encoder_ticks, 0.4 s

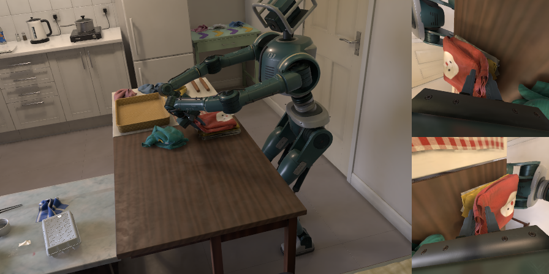R joints 80 5 -95 35 115 -112 -63, 484 -93 858, -66 8 -75, -75 -13 65, 22. L joints 78 9 -89 48 118 -100 -38, 470 29 857, -60 -27 -76, 76 12 -64, 22. Torso joints 353. Base. Camera 579 1619 1656, -7 -88 -48, -99 13 -9
2961,2108,962,2441,3355,775,1327,22,2931,2149,1038,2590,3389,910,1617,22,353,0,0,2048

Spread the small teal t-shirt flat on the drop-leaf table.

2979,2082,966,2391,3330,792,1292,25,2951,2137,1040,2561,3361,918,1594,25,354,0,0,2048
